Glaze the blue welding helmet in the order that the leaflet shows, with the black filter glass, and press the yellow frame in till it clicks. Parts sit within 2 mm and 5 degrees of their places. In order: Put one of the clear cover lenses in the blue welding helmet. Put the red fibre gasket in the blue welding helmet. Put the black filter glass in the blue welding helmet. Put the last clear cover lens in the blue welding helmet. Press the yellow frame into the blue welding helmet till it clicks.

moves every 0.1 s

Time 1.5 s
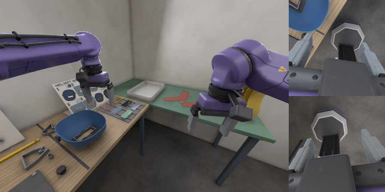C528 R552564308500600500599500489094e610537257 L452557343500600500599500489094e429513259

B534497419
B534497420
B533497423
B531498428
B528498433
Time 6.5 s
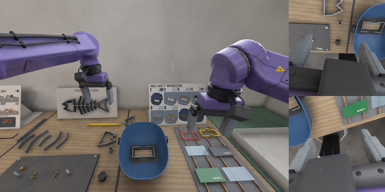C528 R551564308500600500599500489094e611537255 L451557343500600500599500489094e431513262

R501499499
hold
hold
hold
hold
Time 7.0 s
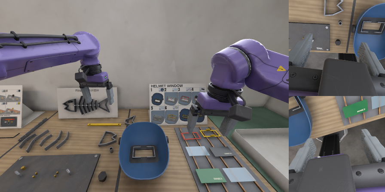C528 R551564308500600500599500489094e611537256 L451557343500600500599500489094e430513263

R503507505500506500476 L498500500 B500500500
R507514510500512500500 L496500500
R511521515500518500500 L493500500
R512524518500521500500 L491500501
R513526519500522500500 L489500502
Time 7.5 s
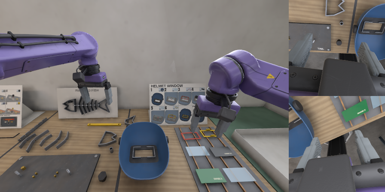C528 R554570313500600500596500471070e612539257 L449557343500600500599500489094e430513262

R513526520500523500500 L486500502
R514526519500524500500 L484500502
R514527520500525500500 L482500502
R513527520500525500500 L480500502
R513527519500526500500 L479500502
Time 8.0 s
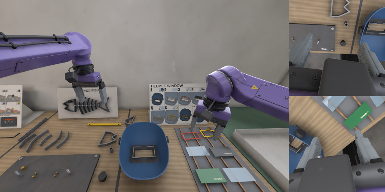C528 R560580320500600499581500441070e614544260 L442557344500600500599500489094e427514263

R513527518500526500500 L478500502
R513528518501526500500 L479500502
R512529517501526500500 L481499502
R511530517501526500500 L483499501
R510531515500525500500 L485500501
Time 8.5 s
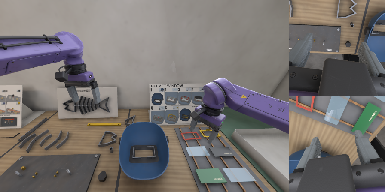C528 R564592327500600500555500417070e616550262 L435557345500600500599500489094e424514263

R510531514500525500500 L487500501
R508532512500525500500 L490500501
R507533510500524500500 L492500501
R505534508500523500500
R505535506500523500500
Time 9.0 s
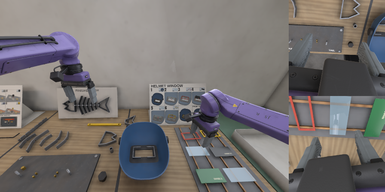C528 R567605332500600499525500403070e618555265 L431557345500600500599500489094e422515263

R503535504501522500500
R502534502501520500500e505518503
R501527501500514500500e504516503
R500520500500508500500
R500511500
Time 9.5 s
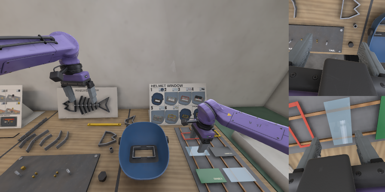C528 R568616333500600500504500400070e619561266 L431557345500600500599500489094e422515263

R499506500
R500503500
hold
hold
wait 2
R502502497
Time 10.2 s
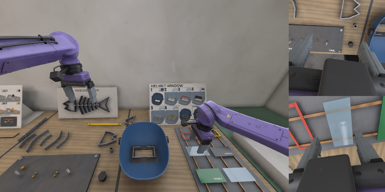C528 R568617333500600500503500400070e620562266 L431557345500600500599500489094e422515263

R505505495
R507509494
R508511494
R507513495
R505514496
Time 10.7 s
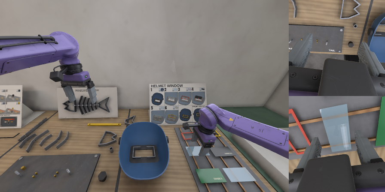C528 R570620331500600500503500400070e621564264 L431557345500600500599500489094e422515263

R502514498
R501513499
R500510500
R500507500
hold
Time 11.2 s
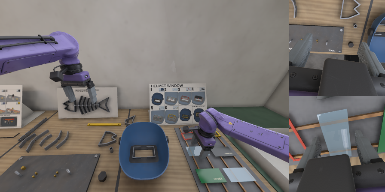C528 R571625330500600500503500400070e622565264 L431557345500600500599500489094e422515263

R500503499
hold
R500501500
hold
R500500500500500500476
